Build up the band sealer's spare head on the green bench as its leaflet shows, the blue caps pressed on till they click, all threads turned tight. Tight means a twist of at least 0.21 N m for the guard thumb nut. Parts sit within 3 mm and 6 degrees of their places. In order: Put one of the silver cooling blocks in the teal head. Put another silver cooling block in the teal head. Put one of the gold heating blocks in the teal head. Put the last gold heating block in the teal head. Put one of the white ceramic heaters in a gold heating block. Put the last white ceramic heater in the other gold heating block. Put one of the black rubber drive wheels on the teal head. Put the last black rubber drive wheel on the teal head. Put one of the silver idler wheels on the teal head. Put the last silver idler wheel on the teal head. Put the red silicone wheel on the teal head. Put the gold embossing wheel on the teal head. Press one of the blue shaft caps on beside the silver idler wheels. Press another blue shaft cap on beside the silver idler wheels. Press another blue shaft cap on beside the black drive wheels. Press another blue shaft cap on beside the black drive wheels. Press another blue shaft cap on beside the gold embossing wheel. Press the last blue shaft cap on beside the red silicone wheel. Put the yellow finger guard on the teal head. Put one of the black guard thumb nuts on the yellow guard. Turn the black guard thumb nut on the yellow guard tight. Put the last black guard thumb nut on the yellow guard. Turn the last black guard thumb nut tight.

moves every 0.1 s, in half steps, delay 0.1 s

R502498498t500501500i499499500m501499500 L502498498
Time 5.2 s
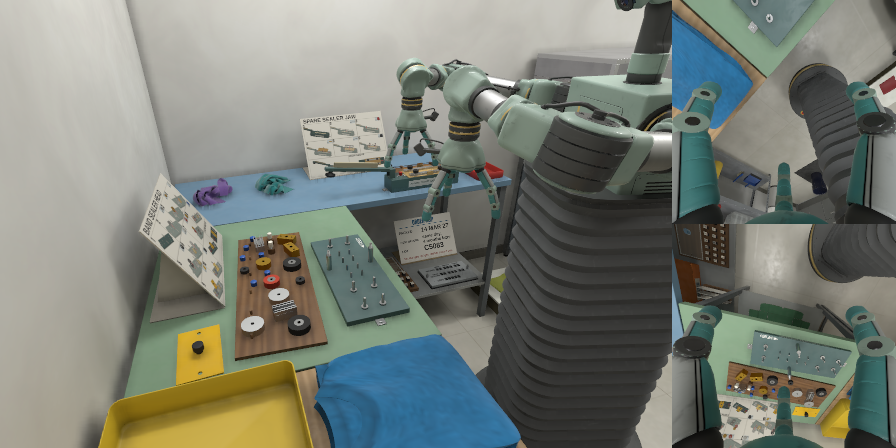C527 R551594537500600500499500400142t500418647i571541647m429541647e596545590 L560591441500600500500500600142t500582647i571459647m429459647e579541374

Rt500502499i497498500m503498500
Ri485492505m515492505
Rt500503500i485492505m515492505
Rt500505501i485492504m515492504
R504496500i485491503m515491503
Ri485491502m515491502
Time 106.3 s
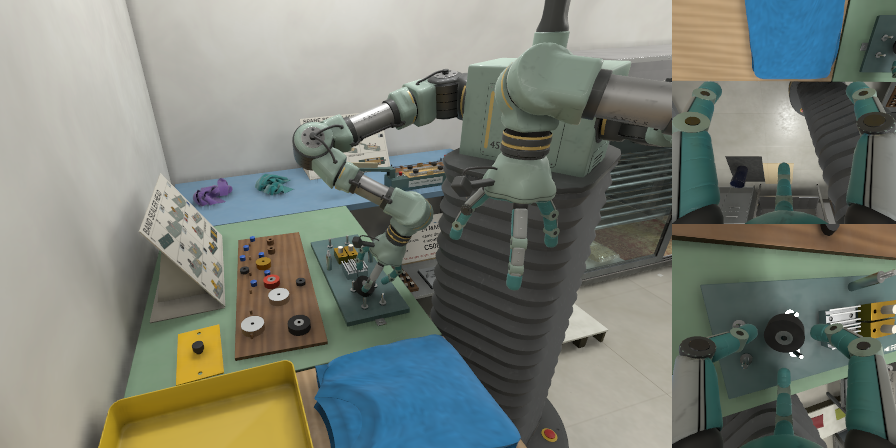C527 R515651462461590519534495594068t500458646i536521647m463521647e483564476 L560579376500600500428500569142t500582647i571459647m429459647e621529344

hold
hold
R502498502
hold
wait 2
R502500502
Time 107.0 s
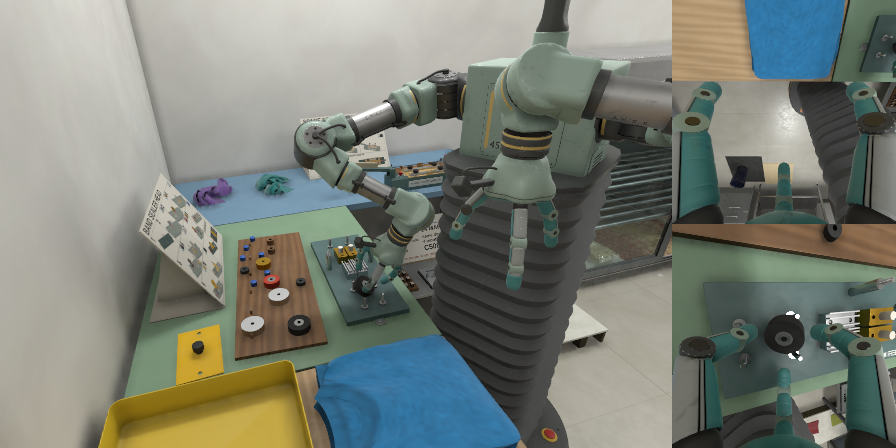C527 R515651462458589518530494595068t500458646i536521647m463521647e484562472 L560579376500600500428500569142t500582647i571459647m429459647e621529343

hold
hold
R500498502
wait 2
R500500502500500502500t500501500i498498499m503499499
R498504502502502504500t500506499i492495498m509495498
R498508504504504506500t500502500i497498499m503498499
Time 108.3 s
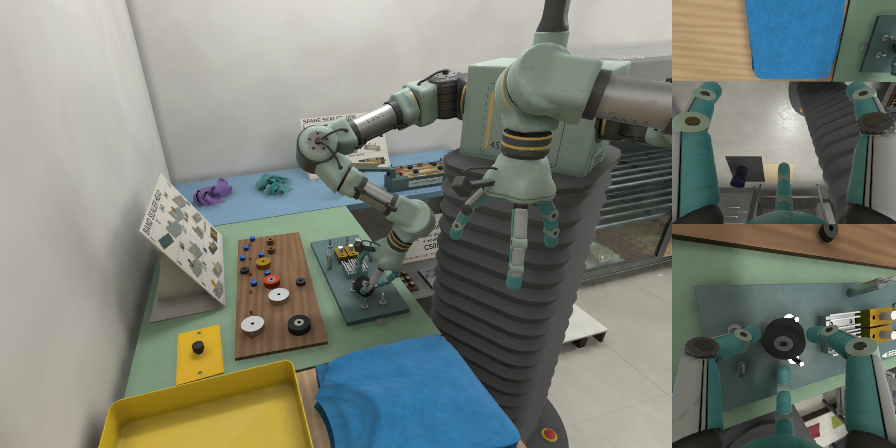C527 R514654462455587522532493594060t500461647i533519646m467519646e485565470 L560579376500600500428500569142t500582647i571459647m429459647e621529343

R494510504m499501500
R494510504
R494508504
R496508504e500500500
R496508504
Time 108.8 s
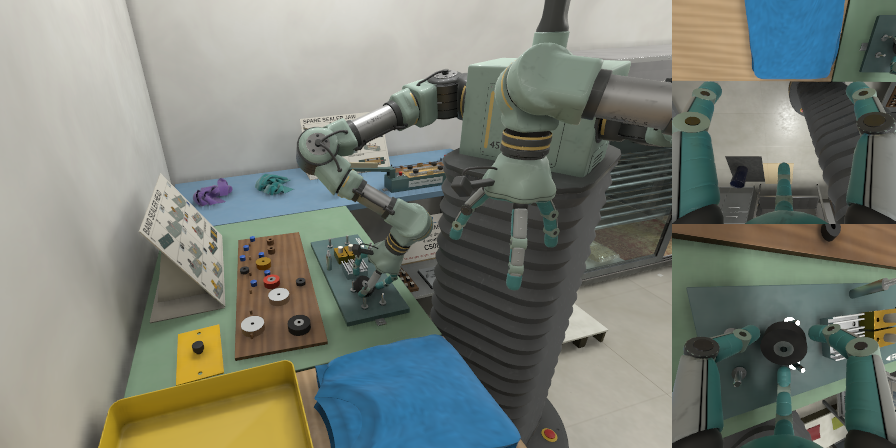C527 R512656463455587522532493594063t500461647i534520647m466520646e485566471 L560579376500600500428500569142t500582647i571459647m429459647e621529344

R498506504
R498504504
hold
hold
hold
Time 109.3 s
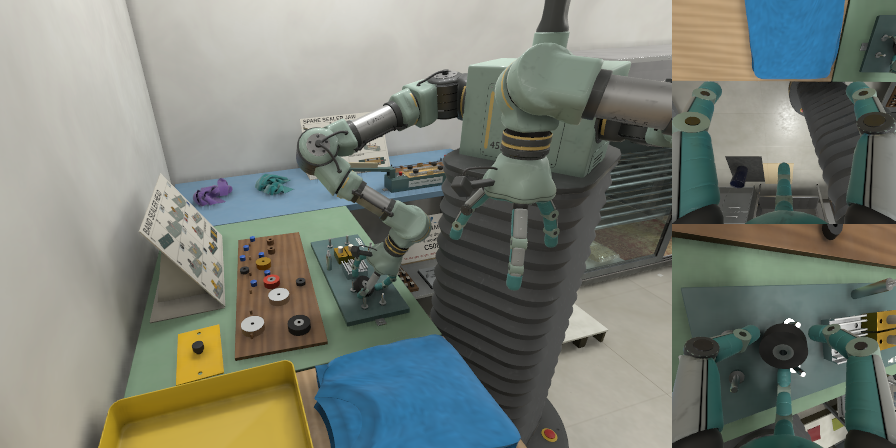C527 R512657463455587522532493594063t500461647i534520647m466520646e485566471 L560579376500600500428500569142t500582647i571459647m429459647e621529344

hold
hold
R500500502m499500501
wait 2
Rt500505500i495497500m504498501
Rm504498500
Rt500505500m504497500
R500498502t500505500i495497500m505497500
Rt500505500i495497500m504497500
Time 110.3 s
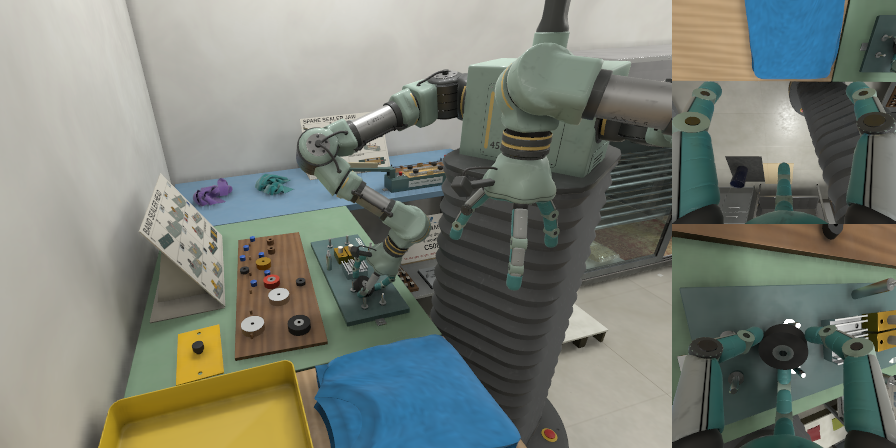C527 R512658463455587522532493594054t500465647i530518647m470518647e485566472 L560579376500600500428500569142t500582647i571459647m429459647e621529343

Rt500502500i499500500m500499500
Rt500504499i495497498m505497498
Rt500508497i489494496m511494496
Rt500512496i485491494m516491494
Rt500511496
hold
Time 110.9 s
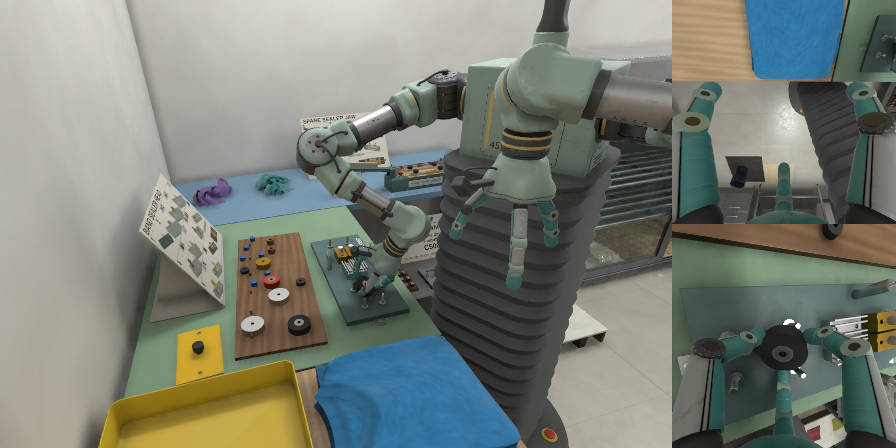C527 R512658463455587522532493594048t500468646i528516646m472516646e485566472 L560579376500600500428500569142t500582647i571459647m429459647e621529344

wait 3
R502496502
hold
hold
R502486500
R502476502500498498500
R500466502498492492500
R496464504493484484500
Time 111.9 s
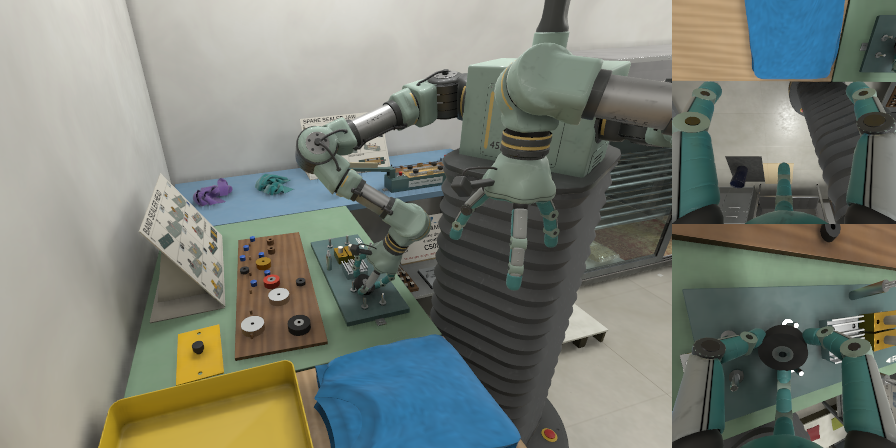C527 R512656463455587522532493594048t500468646i528516646m472516646e485565471 L560579376500600500428500569142t500582647i571459647m429459647e621529344

R490462507488472473500
R486464509486464465500
R483466511486458457500e459442653
R479470511487456455500e470458674
R474476509491456452500e482474681
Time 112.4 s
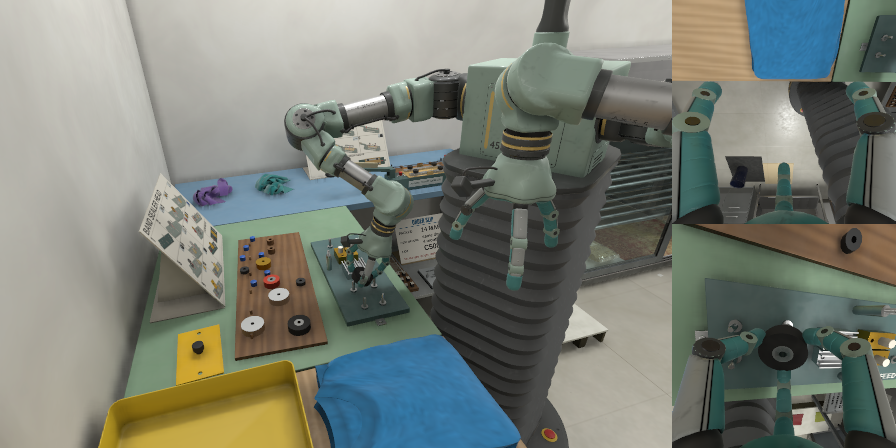C527 R510649464472596508510495599048t500468646i528516646m472516646e478556488 L560579376500600500428500569142t500582647i571459647m429459647e621529343

R470482510493456452500e497486664
R469494510495456454500
R468502508498458456500e507492588
R476508503498468466500e507502550
R486512501499478476500e506514528
